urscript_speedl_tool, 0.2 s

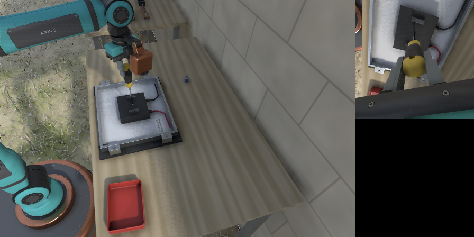R -172 522 685, 0 100 1, 70 -1 71, 31. Camera 734, 2 75 66, 100 -3 0

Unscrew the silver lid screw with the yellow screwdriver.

speedl(in_tool([0.002, 0.005, 0.000, 0.01, 0.01, -2.07]), a=5)
rq_move(202)
